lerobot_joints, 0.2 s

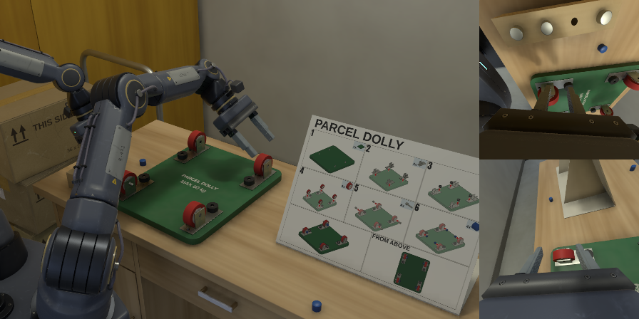R joints -37 66 -46 50 -26 81 -69, 638 -200 865, 11 -72 -68, -98 1 -17, 66. L joints 15 15 35 114 -9 45 -77, 404 79 847, 13 -42 -90, 97 -12 20, 32. Torso joints 337. Base. Camera -411 -912 1550, 70 52 -50, 59 -81 -2
{"right_j1.pos": -36.7, "right_j2.pos": 66.0, "right_j3.pos": -46.0, "right_j4.pos": 49.8, "right_j5.pos": -25.6, "right_j6.pos": 80.7, "right_j7.pos": -69.3, "right_grip.pos": 60, "left_j1.pos": 15.4, "left_j2.pos": 15.3, "left_j3.pos": 35.0, "left_j4.pos": 114.4, "left_j5.pos": -8.9, "left_j6.pos": 44.6, "left_j7.pos": -77.0, "left_grip.pos": 29, "t1.pos": 336.7, "forward.pos": 0.0, "left.pos": 0.0, "turn_left.pos": 0.0}

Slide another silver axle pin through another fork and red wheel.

{"right_j1.pos": -36.7, "right_j2.pos": 66.0, "right_j3.pos": -46.0, "right_j4.pos": 49.8, "right_j5.pos": -25.6, "right_j6.pos": 80.7, "right_j7.pos": -69.3, "right_grip.pos": 60, "left_j1.pos": 3.4, "left_j2.pos": 15.7, "left_j3.pos": 28.7, "left_j4.pos": 114.0, "left_j5.pos": -32.6, "left_j6.pos": 46.6, "left_j7.pos": -64.5, "left_grip.pos": 29, "t1.pos": 336.6, "forward.pos": 0.0, "left.pos": 0.0, "turn_left.pos": 0.0}
